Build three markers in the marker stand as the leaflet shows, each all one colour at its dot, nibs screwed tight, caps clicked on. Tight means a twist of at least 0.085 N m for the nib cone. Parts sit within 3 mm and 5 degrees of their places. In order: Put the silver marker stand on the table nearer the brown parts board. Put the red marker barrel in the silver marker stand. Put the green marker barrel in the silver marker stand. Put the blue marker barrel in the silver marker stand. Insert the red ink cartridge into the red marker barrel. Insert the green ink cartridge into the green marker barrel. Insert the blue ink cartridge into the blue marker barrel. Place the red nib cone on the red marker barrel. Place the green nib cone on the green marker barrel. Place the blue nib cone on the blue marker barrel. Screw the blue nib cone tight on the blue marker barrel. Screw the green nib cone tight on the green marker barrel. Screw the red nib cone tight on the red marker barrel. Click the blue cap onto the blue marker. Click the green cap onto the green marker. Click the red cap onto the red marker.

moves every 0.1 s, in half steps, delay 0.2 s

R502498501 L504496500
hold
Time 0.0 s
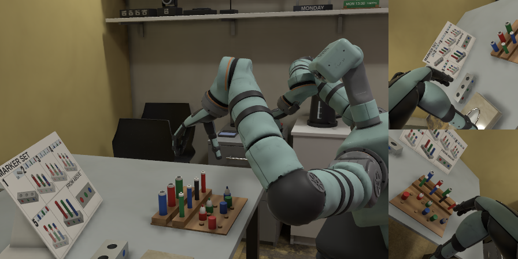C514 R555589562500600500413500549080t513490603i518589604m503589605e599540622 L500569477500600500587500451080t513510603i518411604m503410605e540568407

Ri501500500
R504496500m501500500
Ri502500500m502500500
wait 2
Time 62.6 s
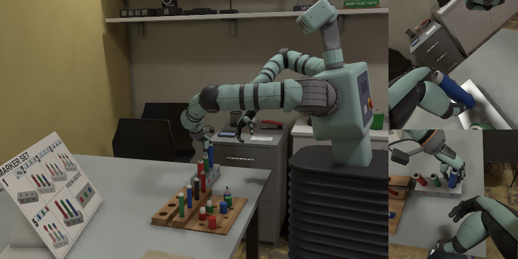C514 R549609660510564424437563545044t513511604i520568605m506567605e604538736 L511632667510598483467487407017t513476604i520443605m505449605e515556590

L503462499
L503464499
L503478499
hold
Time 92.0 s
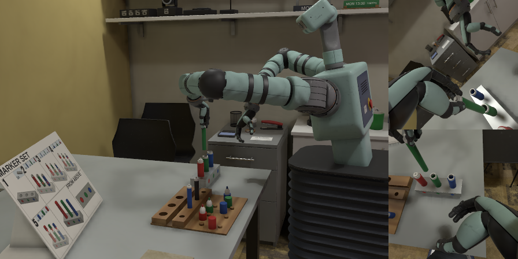C514 R550609660510564424437563545044t513511604i520568605m506567605e604538736 L508598652501600499467499406009t513474604i520453605m506451605e514543562

hold
hold
hold
hold
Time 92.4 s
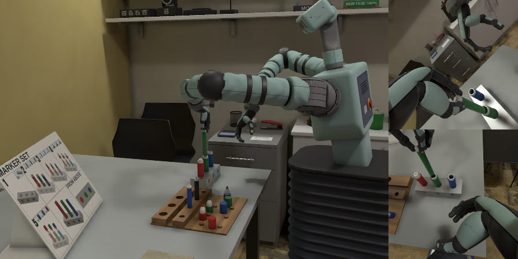C514 R550609660510564424436563545044t513511604i520568605m506567605e604538736 L508600653500600500467500406009t513474604i520453605m506451605e514543562

hold
L502498496
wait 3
L504500497504500500500
L506502497507500499500
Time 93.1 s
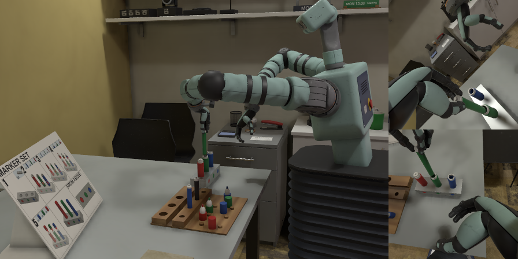C514 R550609660510564424436563545044t513511604i520568605m506567605e604538736 L508600653500600500467500406009t513474604i520453605m506451605e514543562

hold
L504500497
hold
hold
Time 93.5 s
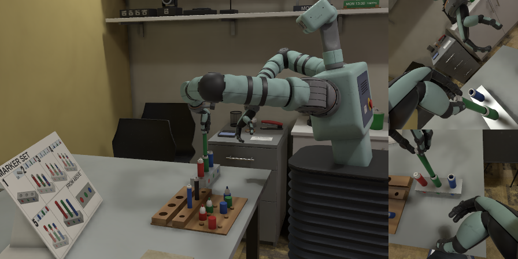C514 R550609660510564424436563545044t513511604i520568605m506567605e604538736 L508601653501600503467503406009t513474604i520453605m506451605e514544560

hold
L502498501
hold
L502496501
L502496501
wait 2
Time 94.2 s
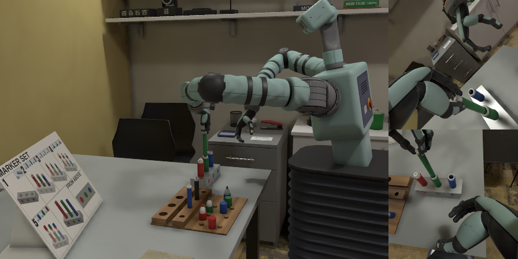C514 R550609660510564424436563545044t513511604i520568605m506567605e604538736 L508601653501600503467503406009t513474604i520453605m506451605e514545561

L504498497
L504500497
L503502499
L503502499
L503504499
L503506499
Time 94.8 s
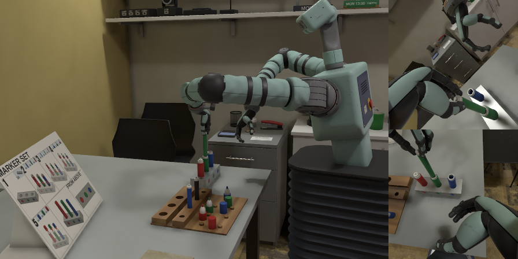C514 R550609660510564424436563545044t513511604i520568605m506567605e604538736 L508602653501600503467503406009t513474604i520453605m506451605e514545560

hold
hold
hold
L503514499
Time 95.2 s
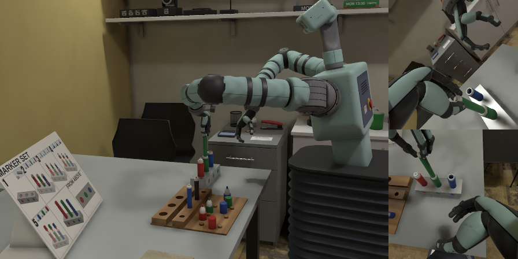C514 R550609660510564424436563545044t513511604i520568605m506567605e604538736 L508603653501600503467503406009t513474604i520453605m506451605e514546560

L503534499
L503550499
L503560499
L503558499
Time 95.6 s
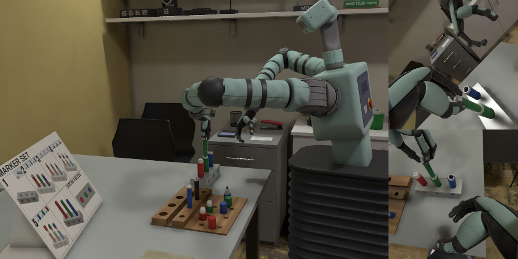C514 R550609660510564424436563545044t513511604i520568605m506567605e604538736 L508611653501600503467503406009t513474604i520453605m506451605e514549561

L503550499
L503536499
L503520499
L503508499
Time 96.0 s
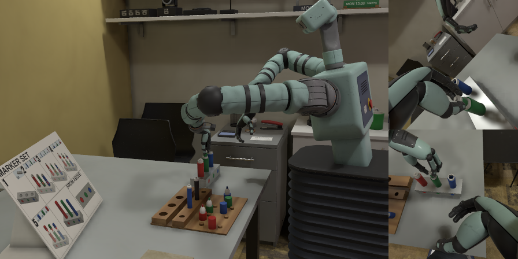C514 R550609660510564424436563545044t513511604i520568605m506567605e604538736 L508623653501600503467503406009t513474604i520453605m506451605e513556563

hold
hold
L503498499t501497499i500502499m500502499
L503496499t500499500i500499500m500500501
Lt500501500m500499500
